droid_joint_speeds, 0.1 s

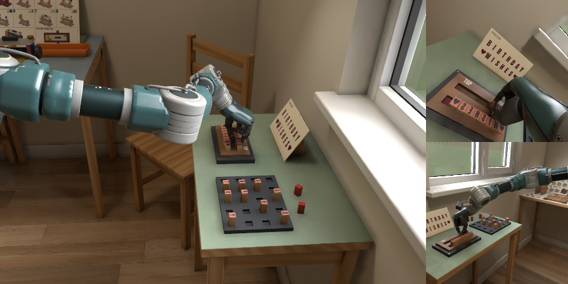R joints 72 36 -86 74 41 -75 88, 683 -223 45, -1 2 -100, 76 -65 -1, 4, tips 15 33 125, 16 59 125, 7 45 63, -10 43 56, -22 41 51. Torso joints 670. Base. Camera -125 -894 687, 61 59 -53, 71 -71 3

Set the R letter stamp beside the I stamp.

[0.00, 0.00, 0.00, 0.00, 0.00, 0.00, 0.00, 0.98, -0.009, -0.088, 0.020, -0.010, 0.083, 0.017, 0.000, 0.000, 0.000, 0.000, 0.000, 0.000, 0.000, 0.000, 0.000, 0.000, 0.000, 0.000, 0.00]
